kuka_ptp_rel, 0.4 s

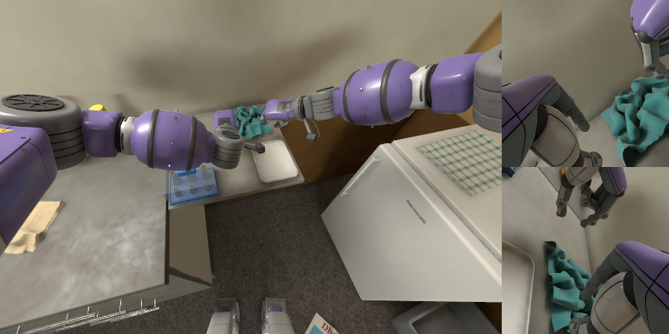R joints 104 31 -129 79 22 6 42, 593 -71 974, 49 7 -87, 21 96 20, 14, tips 15 26 124, 16 67 126, 6 43 74, -10 40 66. L joints 86 27 -109 103 4 -83 108, 547 72 981, 47 11 -88, -87 -13 -48, 17, tips 15 -24 125, 16 -69 126, 6 -43 75, -10 -40 66. Torso joints 525. Base. Head 0 54. Camera 94 0 1411, 58 0 -81, 0 -100 0

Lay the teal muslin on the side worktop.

R: PTP_REL {A1 -4.01, A2 -5.35, A3 -0.49, A4 -12.56, A5 -4.22, A6 11.71, A7 -4.09}
R: GRIP(14.0)
R: SET_thumb({thumb_x -0.1, thumb_y 1.2, thumb_z -0.2})
R: SET_index({index_x -0.3, index_y -1.2, index_z -0.4})
L: PTP_REL {A1 -6.13, A2 -7.00, A3 1.50, A4 -9.81, A5 -4.86, A6 -5.42, A7 7.12}
L: GRIP(15.9)
L: SET_thumb({thumb_x -0.1, thumb_y -1.2, thumb_z -0.1})
L: SET_index({index_x -0.4, index_y 1.3, index_z -0.5})
L: SET_ring({ring_x 0.0, ring_y -1.2, ring_z -0.1})
